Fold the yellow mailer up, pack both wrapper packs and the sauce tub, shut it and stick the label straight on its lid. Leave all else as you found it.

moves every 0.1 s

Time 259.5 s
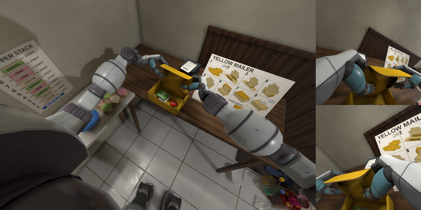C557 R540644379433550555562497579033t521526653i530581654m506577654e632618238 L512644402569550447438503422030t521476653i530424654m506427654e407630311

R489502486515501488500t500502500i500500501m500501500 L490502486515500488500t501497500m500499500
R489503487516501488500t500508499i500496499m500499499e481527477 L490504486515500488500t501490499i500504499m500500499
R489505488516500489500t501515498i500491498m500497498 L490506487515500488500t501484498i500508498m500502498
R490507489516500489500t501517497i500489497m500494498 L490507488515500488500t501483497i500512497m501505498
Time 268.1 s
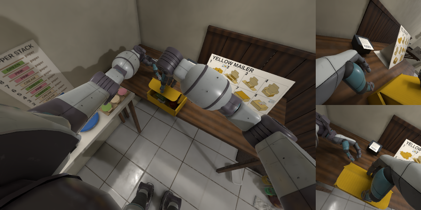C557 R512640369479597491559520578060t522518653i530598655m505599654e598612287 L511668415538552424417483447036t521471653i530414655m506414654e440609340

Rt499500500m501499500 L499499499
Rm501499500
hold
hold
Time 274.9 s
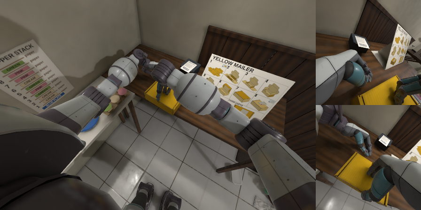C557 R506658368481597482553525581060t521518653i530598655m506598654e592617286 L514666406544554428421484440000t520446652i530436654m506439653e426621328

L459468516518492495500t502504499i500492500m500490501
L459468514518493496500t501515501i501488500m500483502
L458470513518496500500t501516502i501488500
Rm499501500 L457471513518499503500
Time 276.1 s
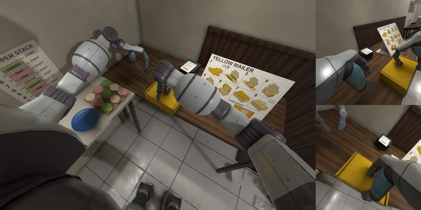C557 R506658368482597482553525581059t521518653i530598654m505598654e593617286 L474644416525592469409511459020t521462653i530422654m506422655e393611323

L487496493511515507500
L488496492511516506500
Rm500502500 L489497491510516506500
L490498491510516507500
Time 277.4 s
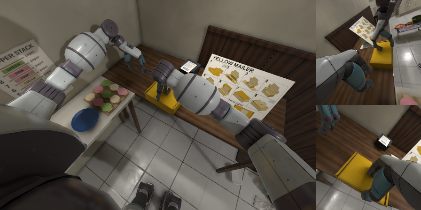C557 R506658368482597482553525581060t521518653i530598654m506599654e593617286 L464642409499600491400500502020t521462653i530422654m506422655e386605323

Le492489503
Ri500500501 Le485478505
Rm499501502 Le482471506
Le484472506
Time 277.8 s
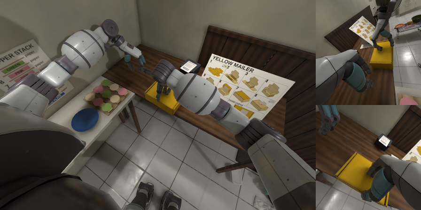C557 R506658368482597482553525581060t521518653i530598655m506598655e593617286 L464642409499600491400499502020t521462653i530422654m506422655e382598325

L500500500500500499500e485473506
Le487473506
Le488473506
Ri500500499m500502500 Le490474505
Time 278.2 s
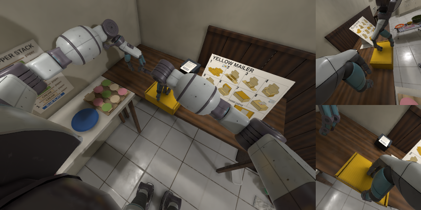C557 R506658368482597483553524581060t521518653i530598655m505598655e593617286 L464642409499600491400499502020t521462653i530422654m506422655e376587327

Le492476505
Le493475505
Le494476506
Le495477506
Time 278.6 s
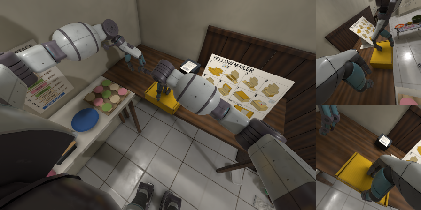C557 R506658368482597482553525581060t521518653i530598654m506598654e593617286 L464642409499600491400500502020t521462653i530422654m506422655e374577329

L500501500e496479505
Le498485503
hold
hold
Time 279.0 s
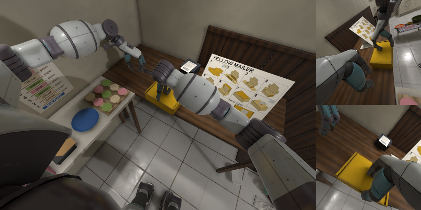C557 R506658369482597482553525581060t521518653i530598654m506598654e593617286 L464642410500600491400500502020t521462653i530422654m506422655e373571331

hold
R502503500
R505503501
R508503503
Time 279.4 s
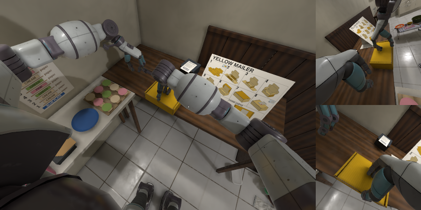C557 R507658369482597482553525581059t521518653i530597654m506597654e593617286 L465643409500600491400500502020t521462653i530422654m506422655e373571331

R511503504
R512503505i500501501m500504501
R512503505i500502501
Rm500505502
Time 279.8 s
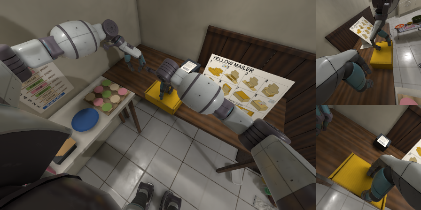C557 R511658371482597482553525581057t521518653i530595655m506596654e595616286 L465642410500600491400500502020t521462653i530422654m506422655e373571331

R504503501
Ri500505501m500506502
Ri500505500
L500500501
R502492500t500504500i500496500m500497500 L506500503
R502470498t500507500i500491500m500493500e505489508 L515499508
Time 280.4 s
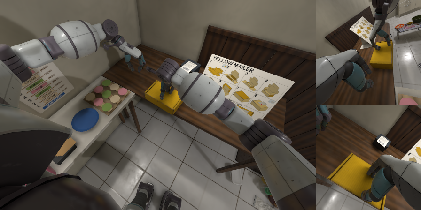C557 R512657370482597482553525581059t521518653i530598655m506598655e596616285 L465642410500600491400500502020t521462653i530422654m506422655e373571331

R501458500504500499500t500510500i500488500m500488499e507484510 L519498509
R502463503511501495500t500511500i500489500m500488500
R503478506516501493500t500510500i500494500m500495500 L503501500
R503486508518501492500t500503500i500496500m500496500
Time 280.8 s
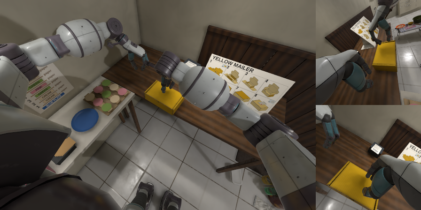C557 R512643372487599495555512583033t522531654i530584655m506584655e598611288 L470642412500600491400500502020t521462653i530422654m506422655e377572334

R503490510518501492500m500499500
R503493511518501492500t500503499i500496499m500496499
R504496512518501492500t500502500i500499500m500499500e505496501
R505497513518501492500e505495502
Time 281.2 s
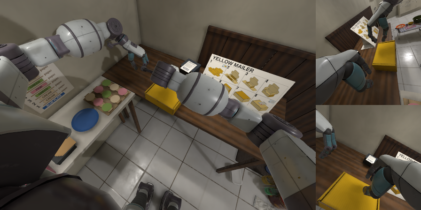C557 R515640377498598520556485581027t522533653i530581654m506582654e601610288 L470642412500600491400500502020t521462653i530422654m506422655e377572334

R507497517518501491500
R509498521518501491500i500501500
R513501529516503490500 L500500500
R518505538513505489500e491493511
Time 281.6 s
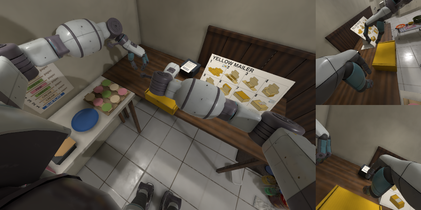C557 R519639387511590542554459574028t522533654i530582655m506582655e601608289 L470642412500600491400500502020t521462653i530422654m506422655e377572334

R522506547508507488500e484489517
R524508550504509488500e478488521
R524510550502511489500e472490522
R524512549500511490500e467491522
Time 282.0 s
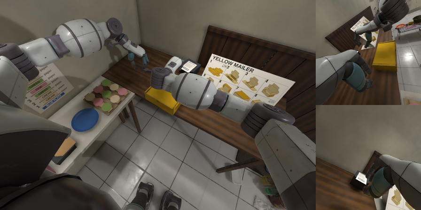C557 R529642406530583546554445564029t522533654i530582655m506582655e593604297 L470642412500600491400500502020t521462653i530422654m506422655e377572334

R519508540500509492500e472492518
R511503521
R503503504500501499500
R501500499
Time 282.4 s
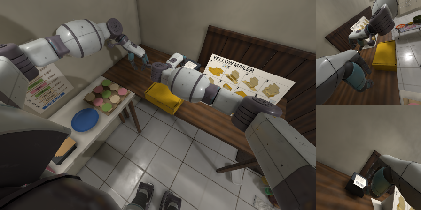C557 R535644416540581543555441559029t522533654i530582655m506582655e586602301 L470642411500600491400500502020t521462653i530422654m506422655e377572333

hold
hold
hold
R499501501 L500501501
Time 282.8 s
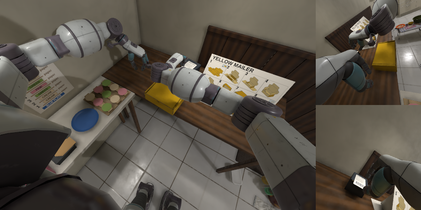C557 R534643416540581543555441559029t522533654i530582655m506582655e586602301 L470642412500600491400500502020t521462653i530422654m506422655e377572334

L500501501
L500501500
hold
hold
hold
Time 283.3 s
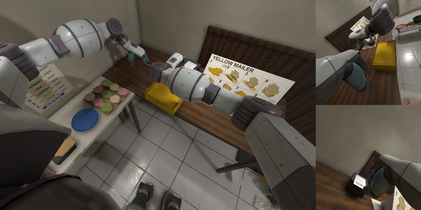C557 R534643416540581543555441559029t522533654i530582655m506582655e586602302 L470642412500600491400500502020t521462653i530422654m506422655e377572334

Re497507497
R500501500e492520490
Re488530484
Re485533482
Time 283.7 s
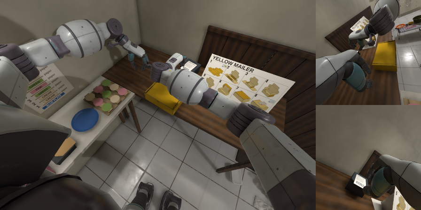C557 R534644417539581543555442559029t522533654i530582655m506582655e583608298 L470642412500600491400500502020t521462653i530422654m506422655e377572334

Re483532481
Re481531481
R500501499e479530481
Re477529481
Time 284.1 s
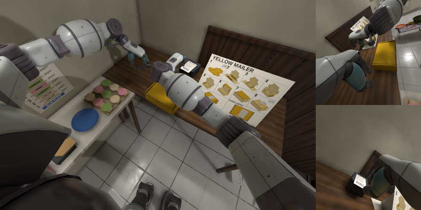C557 R534644416539581543556442560029t522533654i530582655m506582655e576620291 L470642412500600491400500502020t521462653i530422654m506422655e377572334

R499501500501500499500e474527481
R500501500e472526481
Re471524481
Re473520483
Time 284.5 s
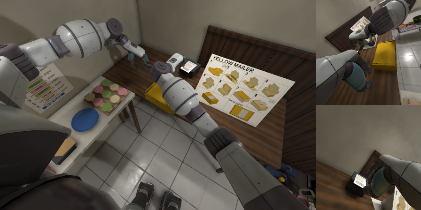C557 R534644417539581543555442559029t522533654i530582655m506582655e565631283 L470642412500600491400500502020t521462653i530422654m506422655e377572334

hold
hold
hold
R506519506504500496500e512495504
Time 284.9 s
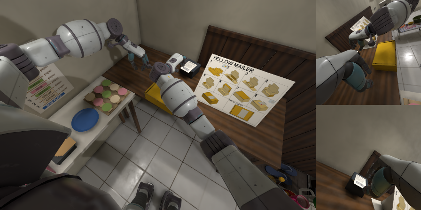C557 R534644417540581544555441559029t522533654i530582655m506582655e561633281 L470642412500600491400500502020t521462653i530422654m506422655e377572334

R513534513508500492500e514493506
R519542518509500491500e508495505
R518535520509500492500e499496505
R517526519507500494500
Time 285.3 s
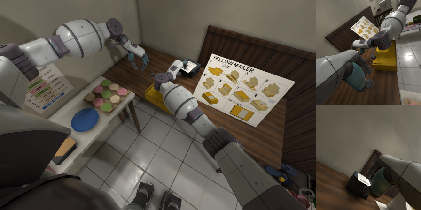C557 R541658424549569552547428551029t522533654i530582655m506582655e564631283 L470642412500600491400500502020t521462653i530422654m506422655e377572334

R516518516505499496500
R513508514e502491509
R512504512e505489510
R510501511e505489511
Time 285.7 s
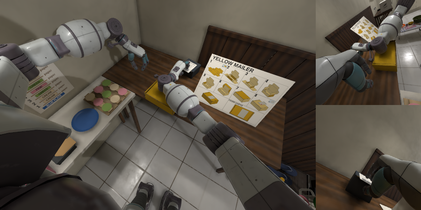C557 R547662430551566555545425549029t522533654i530582655m506582655e564627287 L470642412500600491400500502020t521462653i530422654m506422655e377572334

R510502510e505491510
R506501506e503494506
Re502497503
R500499500
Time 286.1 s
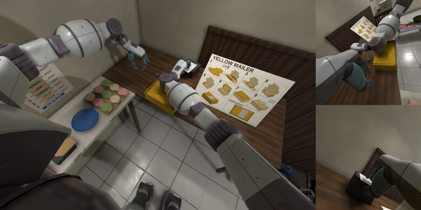C557 R549662432550567555545425549029t522533654i530582655m506582655e566625289 L470642412500600491400500502020t521462653i530422654m506422655e377572334

hold
hold
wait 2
R501499500
hold
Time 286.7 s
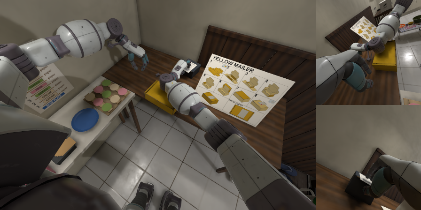C557 R549662432550567555545426549029t522533654i530582655m506582655e566625289 L470642412500600491400500502020t521462653i530422654m506422655e377572334

hold
hold
Rt500503500i500498500m500498500
Rt500506500i500494500m500495500
Rt500506500m500495500
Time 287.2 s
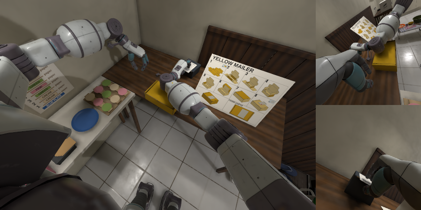C557 R549662432550567555545426549024t522536654i530580655m506580655e566625289 L470642412500600491400500502020t521462653i530422654m506422655e377572334

Rt500506500i500494500m500495500
Rt500505500i500494500m500495500
Rt500505500i500494500m500495500
Rt499505500i500494500m500494500
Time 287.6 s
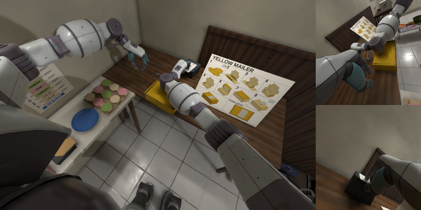C557 R549662432550567555545426549010t522542654i530572655m506574655e566625289 L470642412500600491400500502020t521462653i530422654m506422655e377572334

Rt499506500i500494500m500494500
Rt500506499i500499499m500494499
Rt501506498i500495498m500498498
R500501500t502512495i500490496m500496497
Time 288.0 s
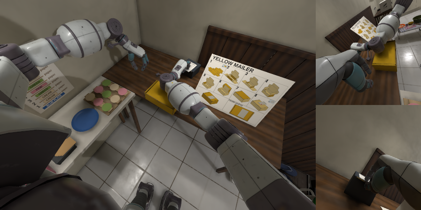C557 R549661432550567555545425549003t521547653i530570655m506571655e566624290 L470642412500600491400500502020t521462653i530422654m506422655e377572334

Rt502515494i499487495m500494496
Ri499487495m500493497
Rt501511496i499486495
hold
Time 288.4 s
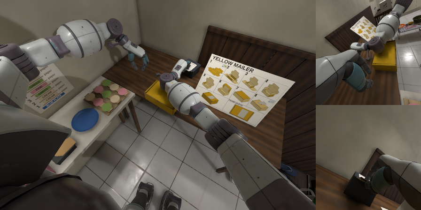C557 R549661433551566555545425549000t522551652i529569655m506570654e566624290 L470642412500600491400500502020t521462653i530422654m506422655e377572334

R498497498
R497492496
R494483493
R490475490
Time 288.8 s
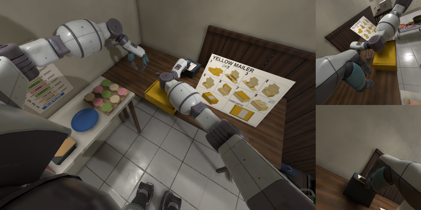C557 R548658431550567555545426549000t522551652i529566654m506568653e567625288 L470643412500600491400500502020t521462653i530422654m506422655e377572333

R489471489i500491496
R489471488
R487467487e507500499
R484463484e507499500
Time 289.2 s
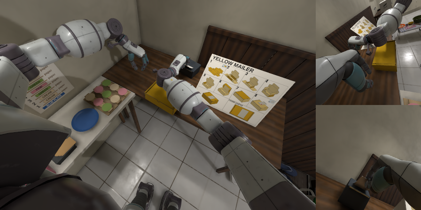C557 R544646426550567555545426549000t522551652i530566654m506568653e570626287 L470642412500600491400500502020t521462653i530422654m506422655e377572334

R478468474500500499500e506504495
R474479464501499499500e505511487
R472491456503496497500e509516479
R473497452505494496500e513517475
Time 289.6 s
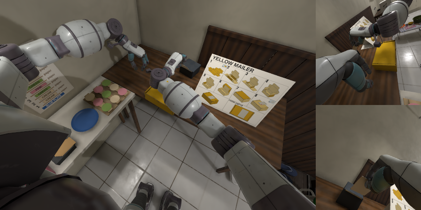C557 R534636413549565558543424549000t522551652i530566654m506568653e574629282 L470642412500600491400500502020t521462653i530422654m506422655e377572334

R474501450506494495500e513516474
R474503450506495495500e510516475
R473503451506496495500e505515478
R472504451505498495500e500514480
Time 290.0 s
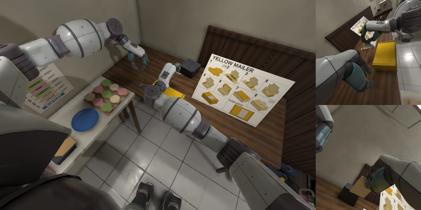C557 R523635394548557567534418545000t522551652i530566654m506568653e578636272 L470642412500600491400500502020t521462653i530422654m506422655e377572334

R471506451505500495500e495514482
R472507452506501495500e492513482
R473510451506501495500e490514481
R475509455505500496500e491513483
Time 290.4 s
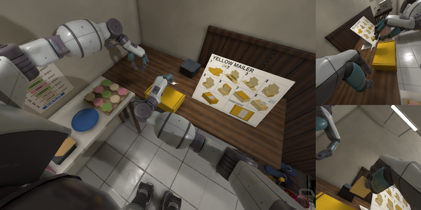C557 R513637374551548571529412539000t522551652i530566654m506568653e576641265 L470642412500600491400500502020t521462653i530422654m506422655e377572334

R483508470503500497500
hold
hold
hold
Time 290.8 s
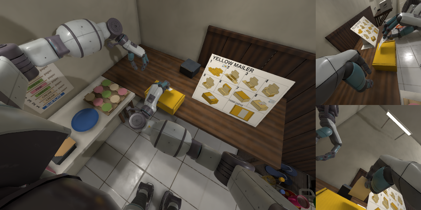C557 R508639367553545572527411536000t522551652i530566654m506568653e575643262 L470642412500600491400500502020t521462653i530422654m506422655e377572334

R500501500
hold
Rt500511496
R499500499
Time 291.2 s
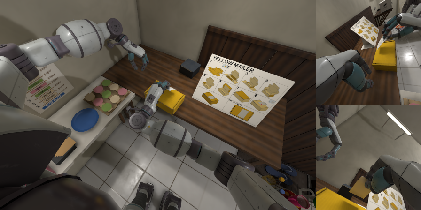C557 R508639366553545572527411536000t522551652i530566654m506568653e575643262 L470642412500600491400500502020t521462653i530422654m506422655e377572334

hold
hold
hold
R504507504501502502500 L519502489501508500500t500498501m500502500
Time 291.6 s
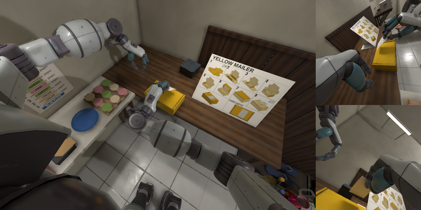C557 R508639366553545572527411536000t522551652i530566654m506568653e574643262 L470642412500600491400500502020t521462653i530422654m506422655e377572334

R507514508502504503500 L538504478503516500500t500499500i500499500m500501500
R507518509502504503500 L551506471503521500500t500494498i499503499m500502499e524508514
R505516506 L550505473503521500500t500499500i500500501m500501500e525506515
R502513502 L550503473503521500500i500498500e528507516
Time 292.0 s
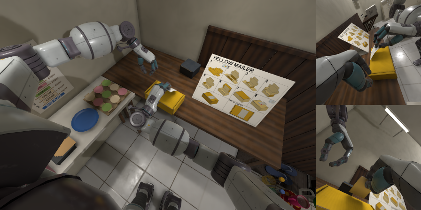C557 R510644369554545571531411533000t522551652i530566654m506568653e572644261 L486644402499600495404500527014t522458652i530423654m506424654e385575338

R499512498500500500500 L548505472503521500500t500496499i500501499m500502499e530510515
R497511495 L548503472503520499500t500501500i500502500m500501500e532509514
R495511494 L548505472503519499500m500499500e533508513
R495514493 L546514469501512500500i500501501m500499501e529512509
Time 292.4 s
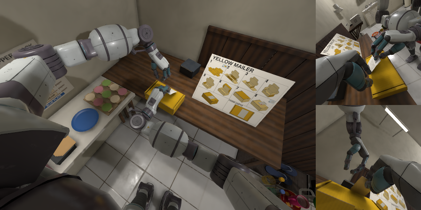C557 R510649368554545571531411533000t522551652i530566654m506568653e571645260 L506646392499600501415499552015t521459653i530423654m506424654e397579344

R495515494 L541523467500505500500e522515505
R496515494 L531526473
R496512495 L522524480
R498508497 L512520490
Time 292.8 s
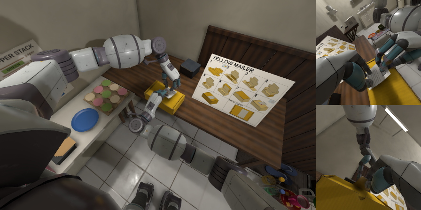C557 R508655365554545571531411533000t522551652i530566654m506568653e569647257 L519655381498600501417498556016t521460653i530424655m506424655e405584345

L506517495
L501516499
Rt499510496m500495497 L500514499
L500509500
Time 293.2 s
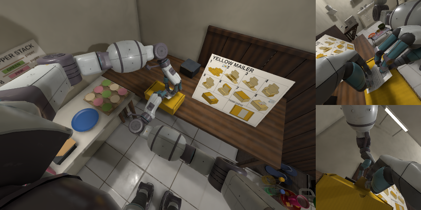C557 R508656366554545571531411533000t522550652i530566654m506568653e568647257 L521661379499600501417499556015t521460653i530424654m506425654e406587345

hold
R498500499
R498500499e496504495 Lm500498500
R498499499e496504494
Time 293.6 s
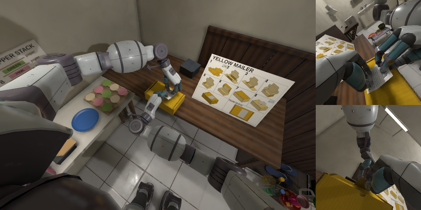C557 R508657365554545571531411533000t521550652i530565653m506567653e568647257 L521661379499600501417499556015t521461653i530425654m506425654e406588345

Lm500498501
Lm500498501
Li500498500
hold
Rt500506498i500495498m500498499 Li500498501
R499497500t500501500i500499500m500499500 Lt500499500
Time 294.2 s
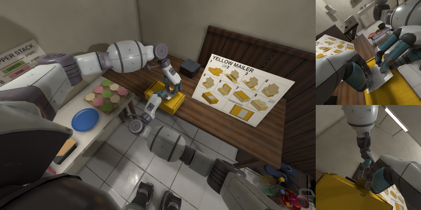C557 R508656365554545571531411533000t521550652i530565653m506567653e567648256 L521661380498600501417498556016t522460653i530424654m506424654e407588345

R499496500t500499500i500501500m500501500 L499509501t500495499i500501500m500501500
R499496500 Lt501491498i500504499m500502500
R499497500t500500499i500502500m500502500 Lt501490498
R498497499t500500499i500502500m500502500 Lt500492498
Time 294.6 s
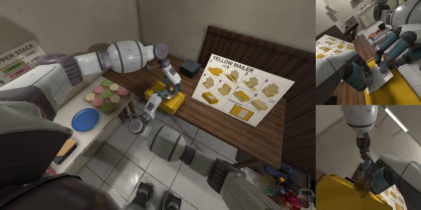C557 R508655365554545571531411533001t522547653i530566653m506568653e568648256 L521661379499600500417499556008t522454652i530426654m506426653e407588345

R498498498t500497499i500505500m500504500 Lt500499500
R497499497i500504500 Lt499503501i500501500
R497499497m500503500 Lt499504501i499500500m500498501
R496499497 Lt499505501i500499500
